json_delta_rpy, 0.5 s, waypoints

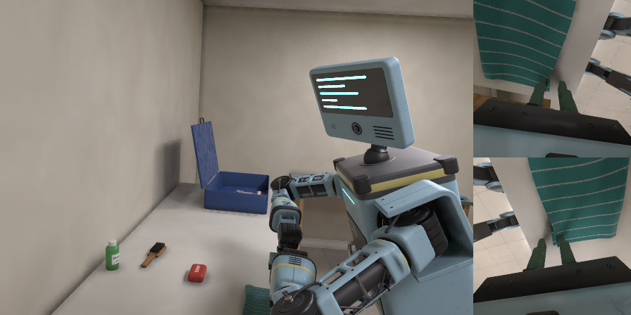R 312 -114 22, 5 0 -100, 100 4 5, 25. L 303 103 21, 4 0 -100, -100 -5 -4, 25. Base. Camera 374 1017 662, 11 -98 -16, -99 -12 6

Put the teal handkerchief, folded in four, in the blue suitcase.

{"right": {"position": {"x": -16.0, "y": 0.9, "z": 19.1}, "rotation": {"roll": -0.3, "pitch": 2.6, "yaw": 0.0}}, "left": {"position": {"x": -16.4, "y": 0.2, "z": 19.3}, "rotation": {"roll": 0.1, "pitch": 2.6, "yaw": 0.0}}, "base": {"forward": 0.1, "left": -0.1, "turn_left": 0.0}}
